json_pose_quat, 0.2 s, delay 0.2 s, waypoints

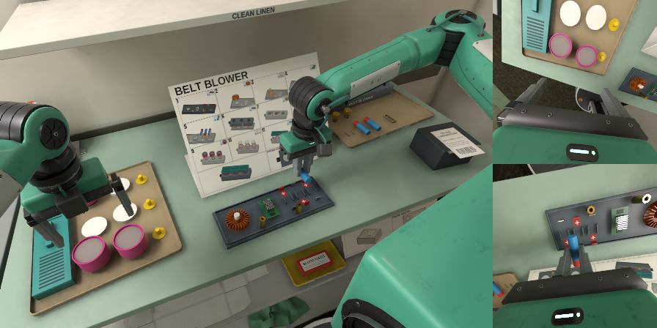R 467 -74 83, -1 -1 -100, 15 99 -1, 16. L 492 389 187, 0 0 -100, 0 -100 0, 110. Base. Camera 96 294 610, 62 -35 -70, -52 -85 -4
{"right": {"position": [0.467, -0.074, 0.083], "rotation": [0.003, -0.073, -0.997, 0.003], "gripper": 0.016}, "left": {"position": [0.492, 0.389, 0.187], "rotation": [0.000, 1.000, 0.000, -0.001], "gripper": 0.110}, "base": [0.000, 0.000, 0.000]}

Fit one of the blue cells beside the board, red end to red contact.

{"right": {"position": [0.454, -0.026, 0.056], "rotation": [0.000, -0.068, -0.998, 0.002], "gripper": 0.000}, "left": {"position": [0.491, 0.389, 0.187]}, "base": [0.000, -0.001, 0.001]}
